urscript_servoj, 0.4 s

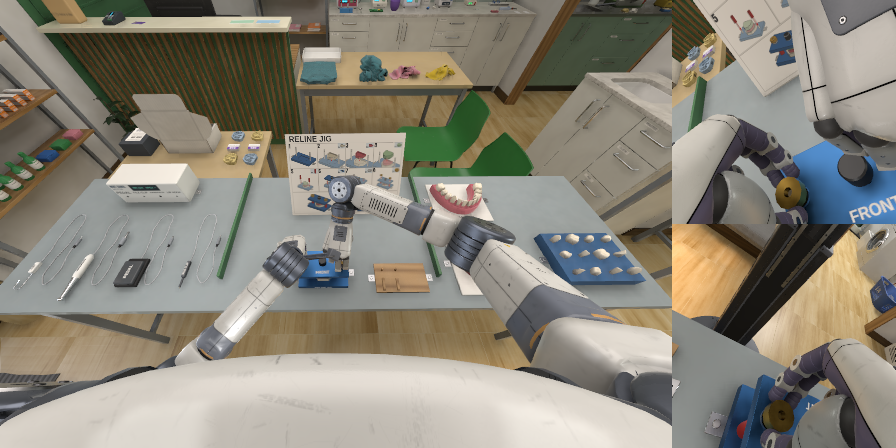R joints 55 13 -75 73 90 -101 -111, 431 -21 97, 0 0 -100, -99 17 0, 23, tips 15 28 124, 24 66 125, 6 67 126, -10 41 66, -21 39 60. L joints 4 18 -39 122 -12 -90 50, 428 103 98, 0 -1 -100, -99 -17 0, 23, tips 15 -27 124, 24 -65 126, 7 -65 126, -10 -40 66, -22 -40 59. Torso joints 871. Base. Head 0 54. Camera 123 0 712, 58 0 -81, 0 -100 0
servoj([0.9659, 0.2231, -1.3021, 1.2744, 1.5748, -1.7574, -1.9419]) # right
rq_move(194) # right
set_thumb([0.015, 0.028, 0.124]) # right
set_index([0.024, 0.066, 0.125]) # right
set_middle([0.006, 0.067, 0.126]) # right
set_ring([-0.010, 0.041, 0.066]) # right
set_little([-0.021, 0.039, 0.060]) # right
servoj([0.0703, 0.3065, -0.6736, 2.1282, -0.2120, -1.5659, 0.8745]) # left
rq_move(195) # left
set_thumb([0.015, -0.027, 0.124]) # left
set_index([0.024, -0.065, 0.126]) # left
set_middle([0.007, -0.065, 0.126]) # left
set_ring([-0.010, -0.040, 0.066]) # left
set_little([-0.022, -0.040, 0.059]) # left
set_torso([0.871])
set_base([0.000, 0.000, 0.0000])
set_head([0.0016, 0.9486])

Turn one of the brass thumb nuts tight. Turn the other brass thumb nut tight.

servoj([0.8837, 0.3310, -1.2004, 1.3972, 1.5671, -1.5730, -1.5939]) # right
rq_move(239) # right
set_thumb([0.016, 0.040, 0.122]) # right
set_index([0.023, 0.061, 0.124]) # right
set_middle([0.006, 0.062, 0.124]) # right
set_ring([-0.010, 0.041, 0.063]) # right
set_little([-0.020, 0.039, 0.058]) # right
servoj([0.1272, 0.4997, -0.6869, 2.1464, 0.1308, -1.3382, 0.5922]) # left
rq_move(242) # left
set_thumb([0.016, -0.043, 0.120]) # left
set_index([0.023, -0.056, 0.123]) # left
set_middle([0.005, -0.058, 0.122]) # left
set_ring([-0.010, -0.040, 0.063]) # left
set_little([-0.021, -0.040, 0.057]) # left
